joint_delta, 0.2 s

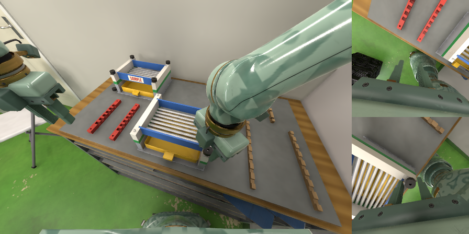R joints 156 17 -129 136 138 -54 164, 321 -89 145, 0 1 -100, -89 -46 0, 36. L joints 139 71 -105 129 153 -121 99, 375 301 220, 1 0 -100, -2 -100 0, 36. Torso joints 247. Base. Head 0 50. Camera 183 0 456, 64 0 -77, 0 -100 0

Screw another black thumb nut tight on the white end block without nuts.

R510510507497523483492500 B500500500
